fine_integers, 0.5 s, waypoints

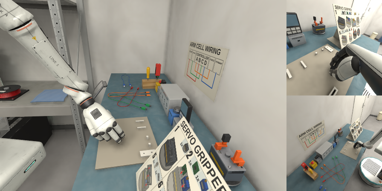R 429 335 46, 33 27 -91, 63 -78 0, 11, tips 21 50 176, 33 82 178, 9 82 177, -14 61 80, -31 59 72. Base. Camera 582 -182 518, -7 90 -44, 100 9 4
42949,33546,4635,-27627,-9783,-6152,1127,2108,4977,17622,3290,8237,17768,882,8231,17711,-1395,6131,7953,-3099,5909,7239,0,0,0

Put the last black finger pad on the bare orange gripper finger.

60767,34712,11790,-28867,-7214,-6327,0,2168,6129,17302,3181,7595,17565,852,7674,17457,-1414,6170,7919,-3045,5905,7243,-1,-17,0
